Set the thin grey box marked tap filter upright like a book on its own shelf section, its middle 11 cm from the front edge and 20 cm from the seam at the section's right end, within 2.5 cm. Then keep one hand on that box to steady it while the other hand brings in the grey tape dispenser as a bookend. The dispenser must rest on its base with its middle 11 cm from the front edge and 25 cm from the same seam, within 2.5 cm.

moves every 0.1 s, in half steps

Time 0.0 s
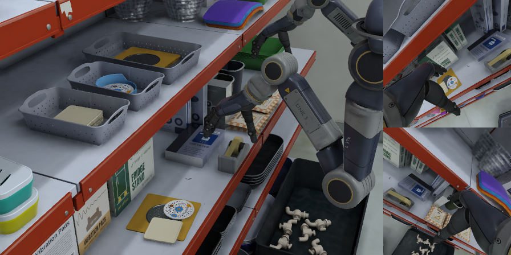C529 R565638621500600499409501541096t515488623i521606624m504606625r487607622l472604602e647636626 L527655530500600500591500459096t515512623i521394624m504394625r487393622l472396602e589658480

R501498498 L501500498
R501504498 L501504498
R502516496e500516500 L502516496e500516500
R502524496e498528504 L502526496e497530501
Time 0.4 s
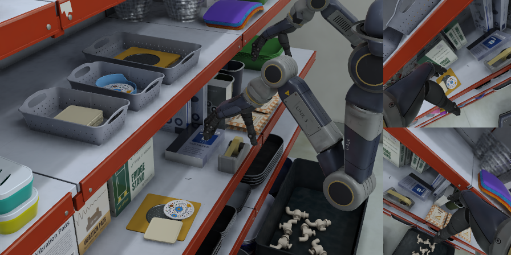C529 R565641621500600499409501541096t515488623i521606624m504606625r487607622l472604602e647638626 L527658530500600500591500459096t515512623i521394624m504394625r487393622l472396602e590659480

R501522498e498526504 L501524498e496528503
R501510498e499512502 Le496514503
hold
hold
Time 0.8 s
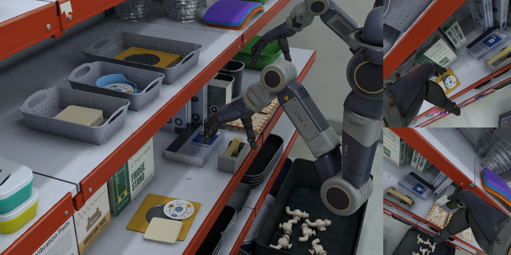C529 R565643621500600499409501541096t515488623i521606624m504606625r487607622l472604602e647641626 L527660530500600500591500459096t515512623i521394624m504394625r487393622l472396602e589663480

L502500496
hold
L503502499t500497501i500503501m500503500r500503500l500502501
L503510515497500501500t500496501i500505501m500505500r500505500l500503502
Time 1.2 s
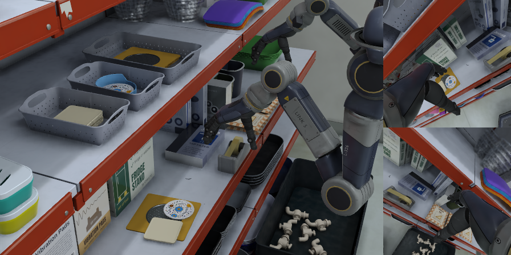C529 R565643621500600499409501541096t515488623i521606624m504606625r487607622l472604602e647641626 L527660531500600499591500459096t515511624i521396625m504396625r487395622l472397603e589663480

L507522535494500503500t500495501m500505500r500505500
L510536555491500504500t500495500i500504500m500505500r500505500
L512546569490500506500t500492502i500504501m500502500r500503500l500503501
L512550576489502508500t500499500i500501500m500502500l500502501
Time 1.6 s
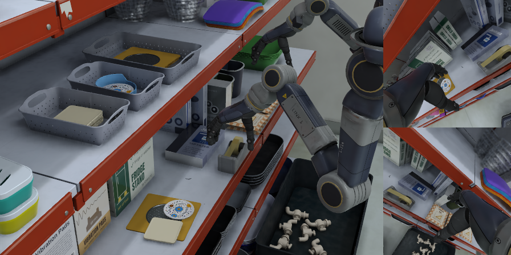C529 R565643621500600499409501541096t515488623i521606624m504606625r487607622l472604602e647641626 L529669544497600492591500459087t515503625i521402626m504401625r488401622l472401605e588663482

L512550576487502507500
L513550574488500505500l501501501
L515550575488500505500l500501500
L515550575488502505500
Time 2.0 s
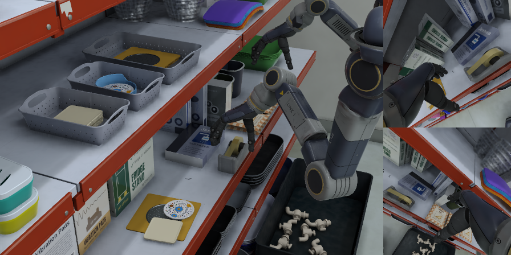C529 R565643621500600499409501541096t515488623i521606624m504606625r487607622l472604602e647641626 L531681561492598481591499459089t515505624i521401625m504402625r488401622l472403606e582662489

L512546576490502506500
L513536579493500505500
L514526582496500503500
L512516574
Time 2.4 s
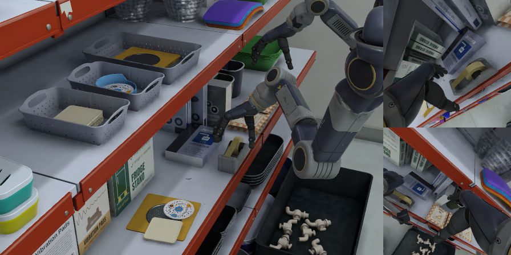C529 R565643621500600499409501541096t515488623i521606624m504606625r487607622l472604602e647641626 L534688579489596476591500459089t515505624i521401625m504402625r488401622l473405607e576657502

L509508561
L509504543
L508502529
L504500513
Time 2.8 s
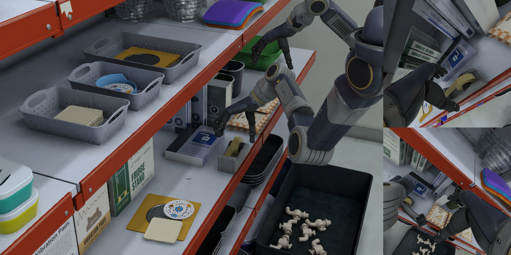C529 R565643621500600499409501541096t515488623i521606624m504606625r487607622l472604602e647641626 L535690588489597476591500459089t515505624i521401625m504402625r488401622l473405607e574653511

hold
hold
hold
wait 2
L500498496
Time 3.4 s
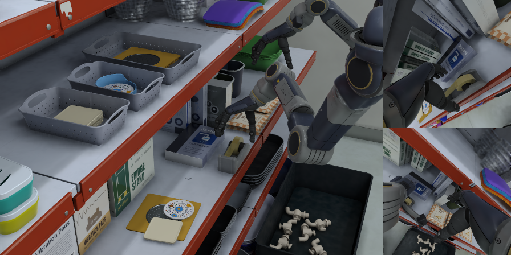C529 R565643621500600499409501541096t515488623i521606624m504606625r487607622l472604602e647641626 L535689588490597477591500458089t515505624i521401625m504402625r488401622l473405607e574652512

hold
hold
hold
L502518496t500495500i500505500m500505500r500505500l500506502
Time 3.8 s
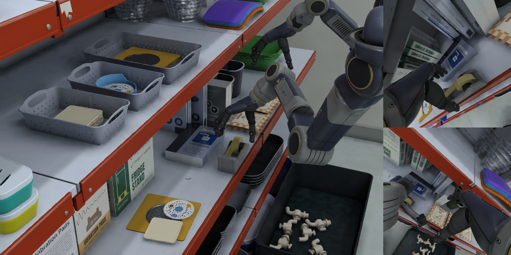C529 R565643621500600499409501541096t515488623i521606624m504606625r487607622l472604602e647641626 L535690588489597477591500459088t515505624i521402625m504402625r488401622l473405607e574653511

L502540496
L503552495t500495500i500505500m500505500r500505500l500506501
L502554496t500495500i500505500m500505500r500505500l499502500
L502548496t500495500i500505500m500505500r500505500l499500499
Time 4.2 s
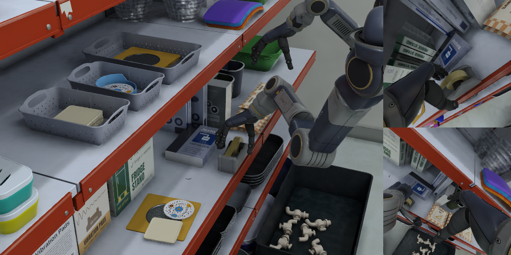C529 R565643621500600499409501541096t515488623i521606624m504606625r487607622l472604602e647641626 L535702588490597476591500459073t515497624i521410625m504409625r488409622l473417611e575654510

L502538496t500495500i500505500m500505500r500505500l499498499
L502528496t500495500i500505500m500505500r500505500l499497498
L502518496t500495500i500505500m500505500r500505500l499496498
L502508496t500495500i501500500m500505500r500505500l499492498
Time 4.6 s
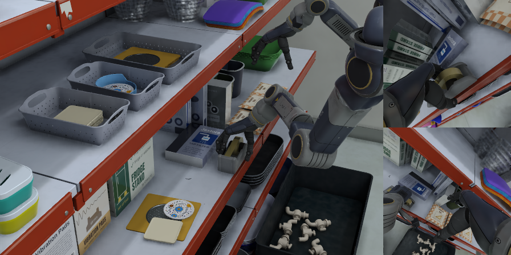C529 R565643621500600499409501541096t515488623i521606624m504606625r487607622l472604602e647641626 L535707588489597477591500459063t515492624i521414625m504414625r488414621l473418611e575654510

Lt500496500i500499500m500499500r500501500
Lt500496500r500499500
Lt500496500m500499500
L502500496t500496500
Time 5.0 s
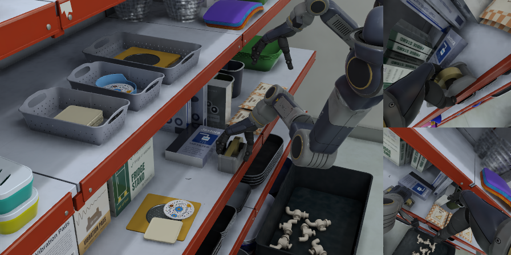C529 R565643621500600499409501541096t515488623i521606624m504606625r487607622l472604602e647641626 L535707588489597477591500458059t515486624i521413625m504413625r487413621l472410609e575654509

Lt500496500
Lt500496500
Rt500498499i500503498m500501499
Rt500491496i500511495m500507497r500504498l500501499 Lt499500500i500502500
Rt500484491i500518489m500513492r500510495l499507495 Lt500498500i500503500m500502500r500501500
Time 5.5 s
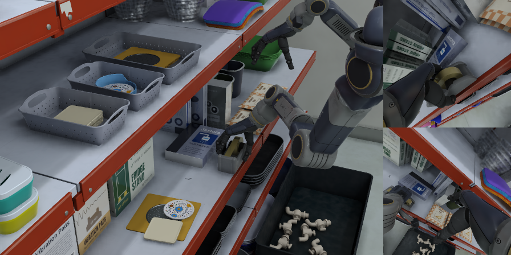C529 R565643621500600499409501541096t515484622i521608623m504609624r487608621l472604602e647641626 L535707587489597477591500458056t515484625i521413625m504413625r488413621l472410609e575654509

Rt500480486i500520487m500520486r500518488l499511492
Rt500485487i500514487m500513489r500518486l498518484
Rt499492492i500508492m500510491 Lt500497499
Rm500505496r500507494
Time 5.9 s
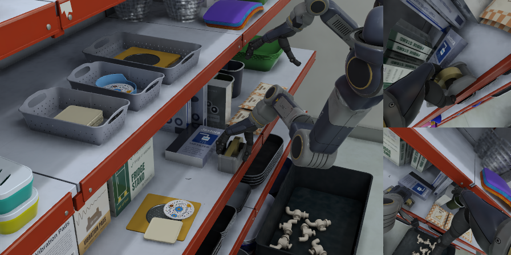C529 R565643621500600499409501541096t515464607i521628608m504627610r487628607l471619590e647641626 L535707588489597477591500458056t515484624i521413625m504413625r488413621l472410609e575654509

Rt500499499
Rl499504496
Lt501483497i500510500m500506499r500503500
Rl499504495 Lt503466491i500519499m500511499r500505500l500501500
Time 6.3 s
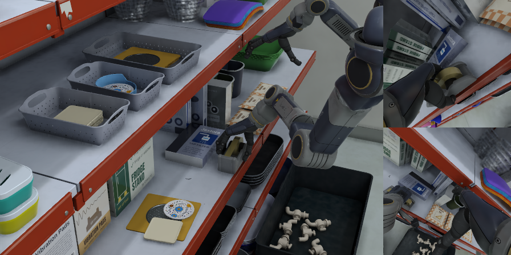C529 R565643621500600499409501541096t515464606i521630607m504630608r487631604l470622587e647641626 L535707587489597477591500458054t516483624i521414625m504414625r488413621l472410609e575654509

Lt504456484i499526497m500514498r500507500l500502501
Lr500507500
Lt504456483i499527495m500515497l500502501
Ll500501500
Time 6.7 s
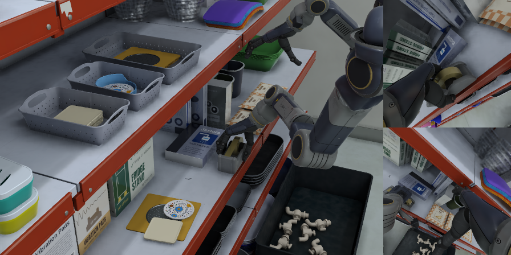C529 R565643621500600499409501541096t515464606i521630607m504630608r487631604l470623586e647641626 L536707587489597477591500458052t515481624i521415625m504414625r487414622l472412610e575654509

R490512493499500502500 L498488495
R476528485496500503500 L497472489l500499500
R460546477492500503500 L488456476501504503500
R448562471490500506500 L476446459501512503500r501507499
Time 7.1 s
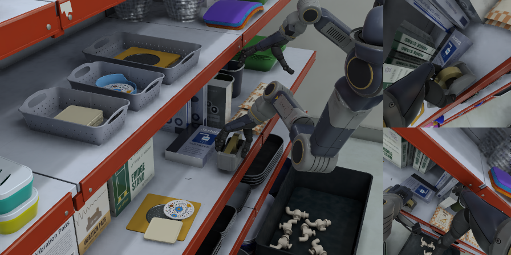C529 R559649619499600495409501541096t515464606i521630607m504630608r487631604l470623586e645645623 L534703585489597477590500457052t517481624i520415625m504415625r487415622l473414610e575655507

R442570468490498506500 L467462438500520500500
R441572467488498505500e485524468 L456482423500528500500
R441572467487500507500e485520472 L453496417500530500500
R440572469489500508500 L451496416500532500500
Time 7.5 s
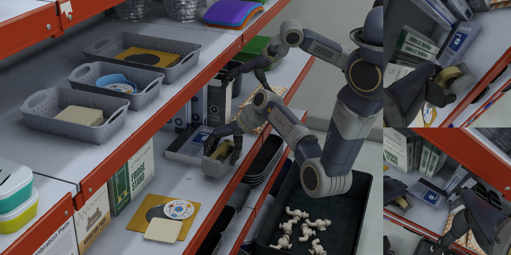C529 R546666612495599486408501540096t515464606i521630607m504630608r487631604l470623586e642651615 L525699569485597479580500441051t518482624i520415625m504415625r487416621l472413610e580661491

R440572469489500508500 L453496417500532500500t501456482i500526496
R441572470489500508500 L453496417501532503500
R441572470487500507500 L451496416501532503500
R439572471488500505500 L451496416500532500500
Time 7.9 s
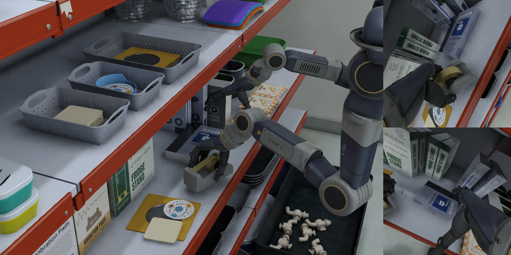C529 R530684604491597476408501539096t515464606i521630607m504630608r487631604l470623586e636654610 L512699549480597485561500421051t518482624i521415625m504415625r488416621l472413610e589663480

R438572472490500506500e462498500 L453498417500532500500t500456483
R438570472489502508500e460496504 L453498417499532502500
R433556486492502507500 L451496416499532502500
R428538501495500504500 L453496417499532502500
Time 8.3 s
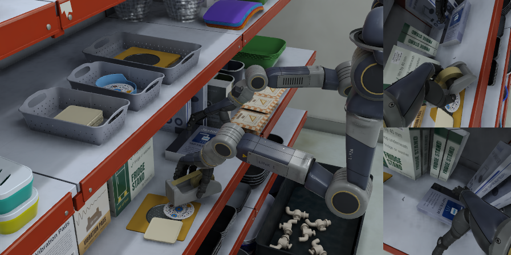C529 R515698599488594469408501539096t515464606i521630607m504630608r487631604l470623586e626653612 L501699530476597490540500408051t517482624i521415625m504415625r488416621l472413610e590663478

R433522513 L453496417500532500500
R445510514498502504500 L453498417498532499500
R462502512 L457496426499530502500t500456482m501514498
R478498509 L467496438500524500500
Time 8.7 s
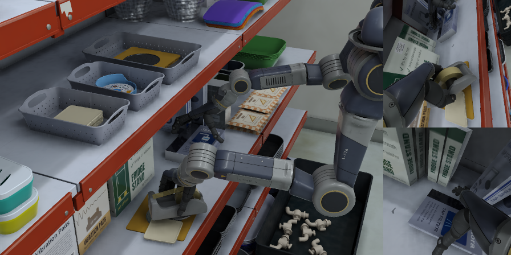C529 R504701602487594468408501539096t515464606i521630607m504630608r487631604l470623586e614648614 L491700513475597496518500402052t516482624i521415625m504415625r488415621l472413610e581662479

R491498504 L476496454500518500500
R499498502 L485494468499512502500
L493494483500508500500
hold
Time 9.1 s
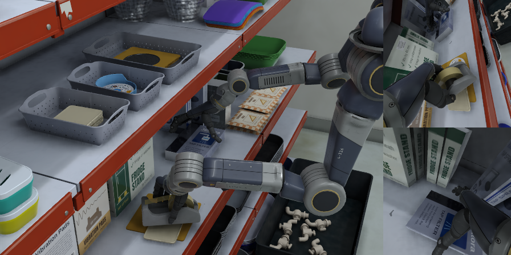C529 R503701602487594468408500540096t515464606i521630607m504630608r487631604l470623586e613647615 L487700507474597498509501400052t516481624i521415625m504415625r488415621l472413610e575661478

hold
R503498499
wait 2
R505498498 L505494503
hold
